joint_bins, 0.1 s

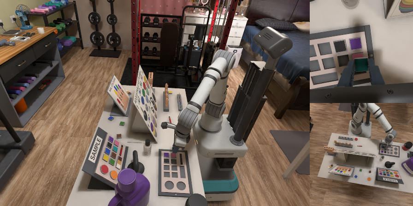R joints -52 15 104 -10 62 65, 380 354 865, 11 -12 -99, -15 -98 10, 26. Torso joints 284. Camera 554 981 1607, -7 -80 -59, -100 5 5

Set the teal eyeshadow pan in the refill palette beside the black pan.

126 133 125 127 126 127 47 128
